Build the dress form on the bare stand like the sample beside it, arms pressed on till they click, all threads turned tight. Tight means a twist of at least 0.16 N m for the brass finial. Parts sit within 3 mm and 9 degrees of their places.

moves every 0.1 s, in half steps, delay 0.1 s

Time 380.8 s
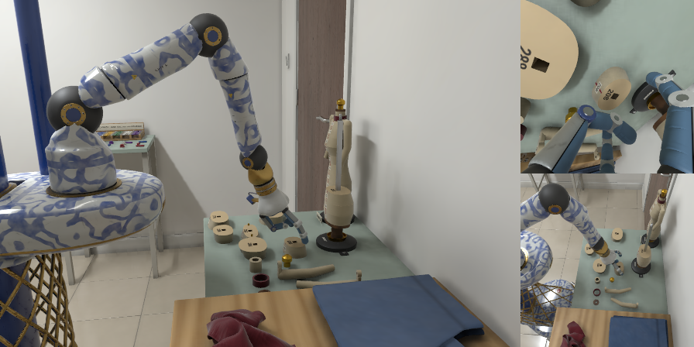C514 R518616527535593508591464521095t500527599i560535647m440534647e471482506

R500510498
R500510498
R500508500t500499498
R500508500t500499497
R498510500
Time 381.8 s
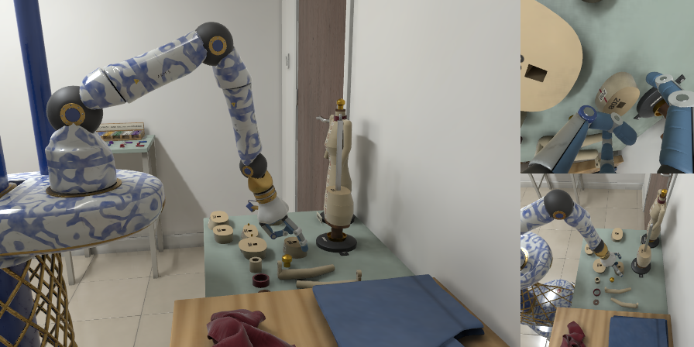C514 R518622526535593508591464522095t500527598i560535647m440534647e474486504

R500510500
R500510500t500501501
Rt500501502
hold
hold
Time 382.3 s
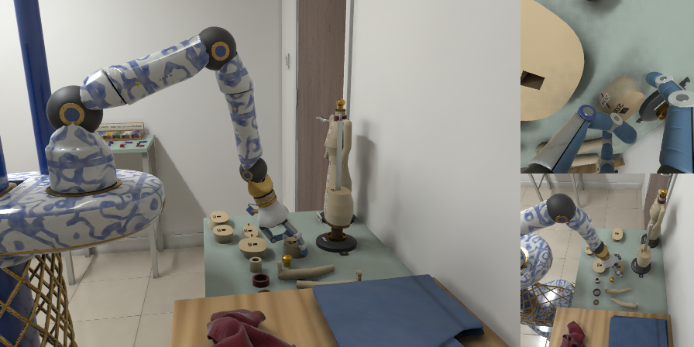C514 R518624526535593508591464522095t500528600i560535647m440534647e476489503

Rt500499498
Rt500499497i492495500m508496500
Ri480489502m520489502
Ri480489501m520489501
Ri480489500m519489500
Ri481489498m519489498
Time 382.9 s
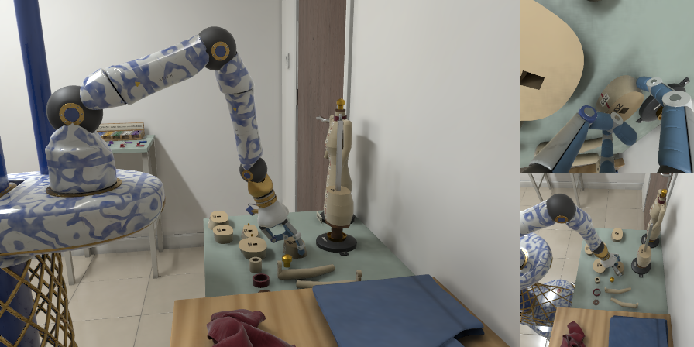C514 R518624526535593508591464522073t500527598i546526648m454526648e476489503

Rt500500501i480491498m520491498
hold
Ri481495497m520495497
Rt500501501
Rt500501502
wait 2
R498480500
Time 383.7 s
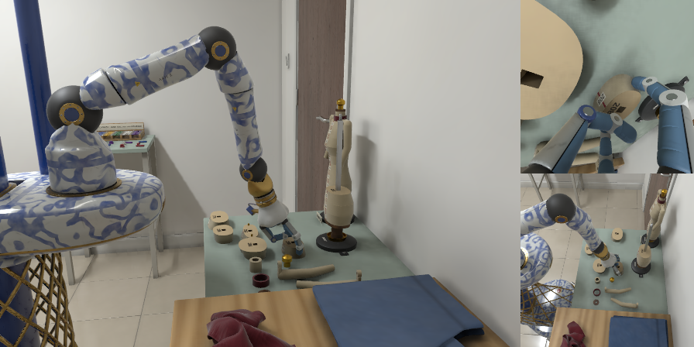C514 R518624526535593508591464522069t500528601i545522648m456522648e476489503

R498458500
R502436500
R504426500
R508412501
R514402504500502502500
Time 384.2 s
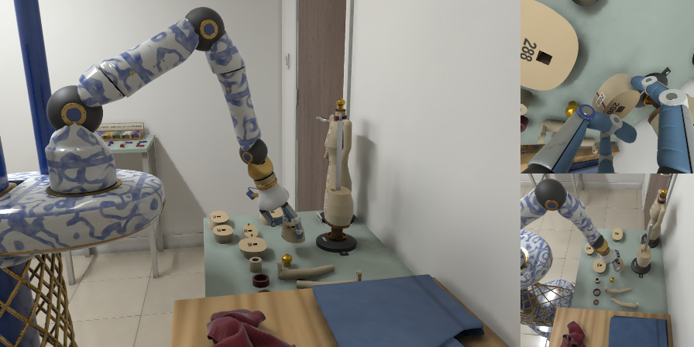C514 R519610526535593508591464522069t500528601i545521648m456521648e469478506

R517394508500504502500
R521390511500504500500
R521390509500504500500
R521392507498504500500
R521392507498504500500
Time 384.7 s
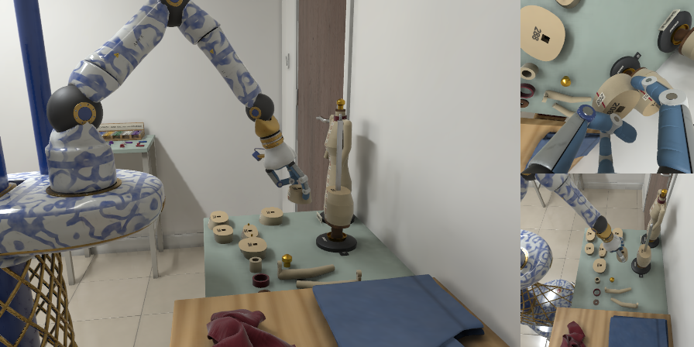C514 R524581528535593508591464519069t500528601i545521648m456521648e448463521

R521394507498504500500
R523392507498504500500e458482511
R523392509500504500500e465484508
R521392509500504500500e472484500
R521394507500504500500
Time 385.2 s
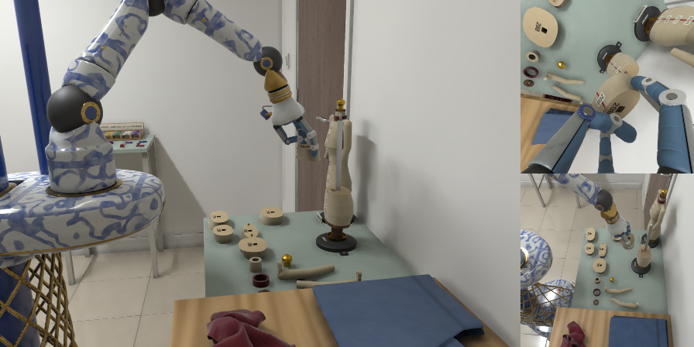C514 R529552530535593506592464516068t500528601i545521648m456521648e435457524

R523394507498504500500
R527398509498504500500
R537414513500504500500
R548436516
R562466522
